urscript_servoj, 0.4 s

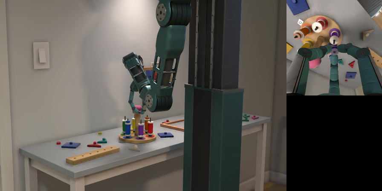R joints 91 10 120 -39 -107 -132, 8 -343 150, 0 -1 -100, 93 37 -1, 15, tips 0 -15 152, 15 8 152, -13 8 152. Torso joints 696. Base. Camera 916 1154 481, -52 -84 -15, -85 52 1
servoj([1.5863, 0.1664, 2.1007, -0.6740, -1.8671, -2.2973])
rq_move(229)
set_thumb([0.000, -0.015, 0.152])
set_index([0.015, 0.008, 0.152])
set_middle([-0.013, 0.008, 0.152])
set_torso([0.696])
set_base([0.000, 0.000, 0.0000])

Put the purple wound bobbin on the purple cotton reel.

servoj([1.6056, 0.1317, 2.0458, -0.6395, -1.7902, -2.2464])
rq_move(255)
set_thumb([0.000, -0.010, 0.150])
set_index([0.007, 0.003, 0.148])
set_middle([-0.005, 0.004, 0.148])
set_base([0.000, 0.000, -0.0002])
